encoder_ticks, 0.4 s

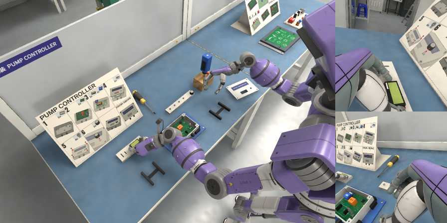R joints 31 27 0 110 63 -72 23, 483 -149 162, -6 70 -71, 100 9 0, 40, tips 15 19 124, 21 74 125, 4 74 125, -12 75 122. L joints 51 17 -32 66 -25 -62 134, 660 261 27, 71 -10 -70, -15 -99 -1, 35, tips 17 -12 124, 15 -80 125, 6 -44 74, -10 -40 66. Torso joints 476. Base. Camera 214 596 1006, 35 -48 -80, -82 -57 -2
2396,2357,2053,3297,2766,1227,2315,40,15,19,124,21,74,125,4,74,125,-12,75,122,2627,2236,1679,2796,1762,1340,3571,35,17,-12,124,15,-80,125,6,-44,74,-10,-40,66,476,0,0,2048

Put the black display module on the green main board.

2396,2357,2053,3298,2766,1227,2315,40,15,19,124,21,75,125,4,74,125,-12,75,122,2627,2236,1679,2798,1761,1337,3569,17,15,-19,124,15,-72,124,6,-44,72,-10,-40,63,476,0,0,2048
